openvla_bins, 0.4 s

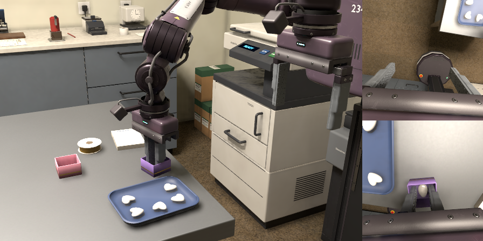R -59 98 901, 0 93 37, -66 -28 70, 23. L 198 -19 632, 0 93 37, -48 -33 81, 110. Camera 444, 0 -93 -37

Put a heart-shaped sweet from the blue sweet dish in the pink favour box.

134 95 103 125 122 129 53 128 128 128 128 128 128 255
